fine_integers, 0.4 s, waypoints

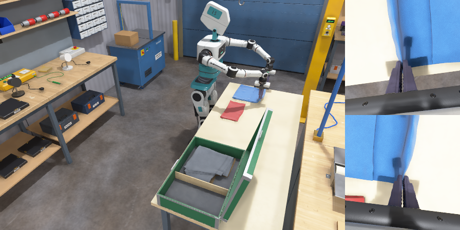R 577 -104 60, 2 13 -99, 100 0 2, 4. L 579 141 61, 2 -14 -99, -100 0 -2, 5. Base. Camera 842 -2290 1319, -40 72 -57, 89 46 -4
57750,-10438,6024,-21584,-21632,-1586,419,57921,14136,6094,21601,-21580,1659,460,0,0,0

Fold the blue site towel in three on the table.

55875,-10437,8129,-21536,-21501,-1479,0,55973,14127,8149,21387,-21556,1497,411,-1,0,3
